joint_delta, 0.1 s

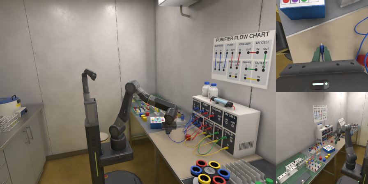R joints 40 31 77 27 86 -118, 435 -260 41, 14 47 -87, 96 -30 0, 13. Torso joints 306. Base. Camera -120 -1365 683, 27 94 -23, 96 -29 -4

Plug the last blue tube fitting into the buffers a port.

R500473462500558529487 B500500500
